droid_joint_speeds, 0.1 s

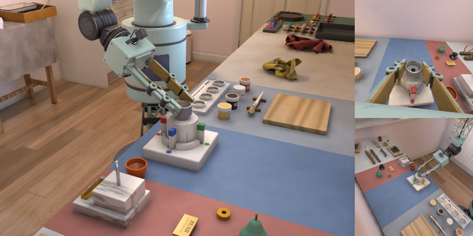R joints 17 48 135 111 59 -3, 714 69 154, 51 67 -53, 80 -61 0, 53. Torso joints 153. Base. Camera 1586 12 558, -89 5 -46, 6 100 0

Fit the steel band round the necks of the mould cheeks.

[0.00, 0.07, -0.02, 0.03, 0.02, -0.05, 0.75, 0.000, 0.000, 0.000, 0.00]
